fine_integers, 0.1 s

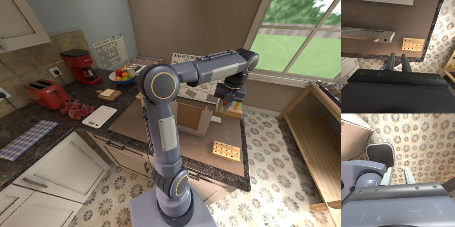R 201 -331 1125, -1 0 -100, 0 -100 0, 32. L 398 337 1224, 1 1 -100, 70 -72 0, 18. Base. Head 65 45. Camera 5 73 1594, 30 65 -70, 91 -42 0
20094,-33083,112540,-31385,3,118,3231,39846,33718,122447,-29046,-11781,-176,1843,0,0,0,11383,7811

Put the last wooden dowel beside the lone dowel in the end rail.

20097,-33080,112539,-31375,2,116,3231,41566,29625,119608,-29084,-11779,-177,1841,3,1,6,11361,7811
